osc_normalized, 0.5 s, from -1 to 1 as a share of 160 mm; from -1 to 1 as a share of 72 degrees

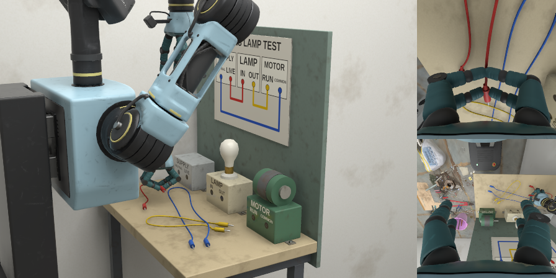R 285 15 477, 0 0 -100, 0 100 0, 112, tips 19 -66 131, 19 66 131, -19 66 131, -19 -66 131. L 389 377 44, 1 0 -100, 98 -20 0, 0, tips 19 4 109, 19 -7 109, -19 -11 107, -19 11 107. Base. Camera -307 -1123 635, 49 84 -25, 86 -50 0

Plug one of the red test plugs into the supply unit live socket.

[0.000, 0.000, 0.000, 0.000, 0.000, 0.000, -1.00, 0.000, 0.000, 0.000, 0.000, 0.000, 0.000, 0.000, 0.000, 0.000, 0.000, 0.000, 0.000, 0.187, 0.032, 0.048, -0.012, -0.012, 0.519, 1.00, 0.000, 0.000, 0.000, 0.000, 0.000, 0.000, 0.000, 0.000, 0.000, 0.000, 0.000, 0.000, 0.000, 0.000, 0.000]
